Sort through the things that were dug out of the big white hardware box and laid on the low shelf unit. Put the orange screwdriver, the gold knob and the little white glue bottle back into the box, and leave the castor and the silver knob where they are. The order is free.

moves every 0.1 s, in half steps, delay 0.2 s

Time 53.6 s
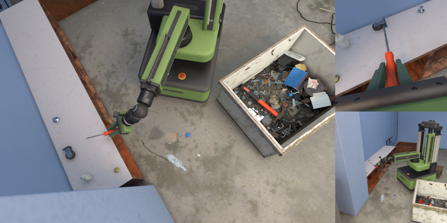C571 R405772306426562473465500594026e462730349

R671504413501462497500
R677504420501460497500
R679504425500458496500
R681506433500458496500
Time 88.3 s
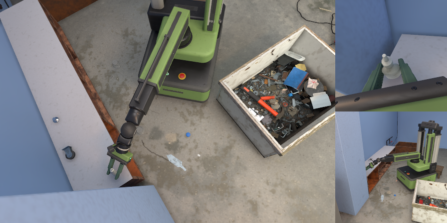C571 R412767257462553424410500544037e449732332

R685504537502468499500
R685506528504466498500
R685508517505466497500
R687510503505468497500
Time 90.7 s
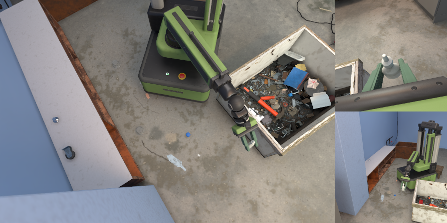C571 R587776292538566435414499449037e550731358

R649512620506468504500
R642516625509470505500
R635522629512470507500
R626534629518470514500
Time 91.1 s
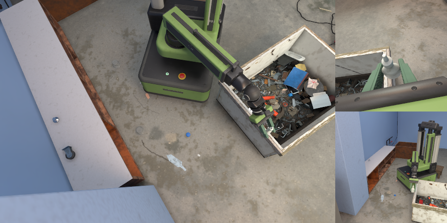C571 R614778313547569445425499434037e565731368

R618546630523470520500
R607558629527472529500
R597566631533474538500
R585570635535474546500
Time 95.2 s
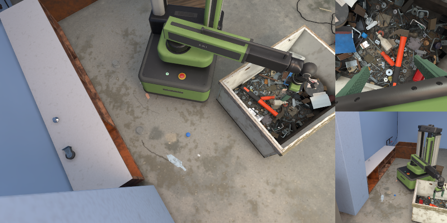C571 R651812378500600500459500409110e629745389

R500460500e500462500
R500444500e500448500
R500428500e500442500
R500426500e500440500
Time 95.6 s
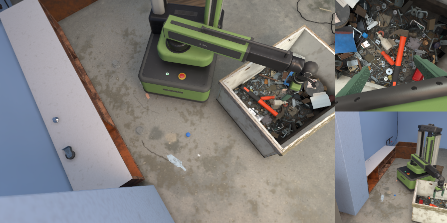C571 R651806378500600500459500409110e629741389

R500426500e500438500
R500426500e500438500
R500424500e500440500
R500424500e500440500
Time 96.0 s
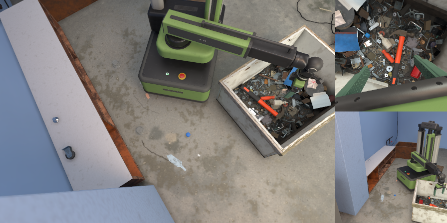C571 R651796378500600500459500409110e629731389

R500426500e500440500
R500430500e500440500
R500440500e500440500
R500458500e500458500
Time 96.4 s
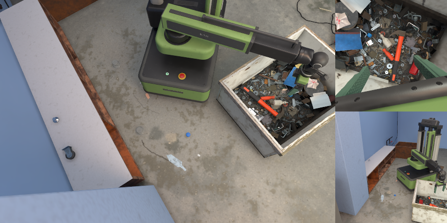C571 R651788378500600500459500409110e629721389

hold
hold
hold
hold
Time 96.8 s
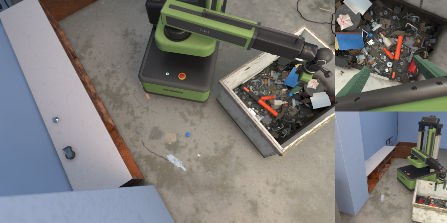C571 R651782378500600500459500409110e629715389

hold
hold
hold
hold
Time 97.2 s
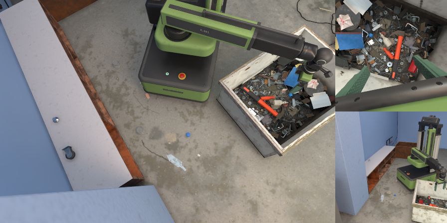C571 R651782378500600500459500409110e629715389

hold
hold
hold
hold
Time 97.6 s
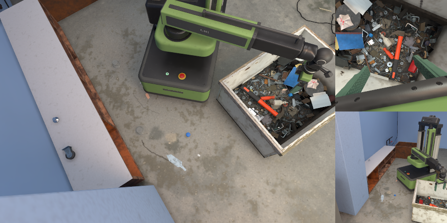C571 R651782378500600500459500409110e629715389

done
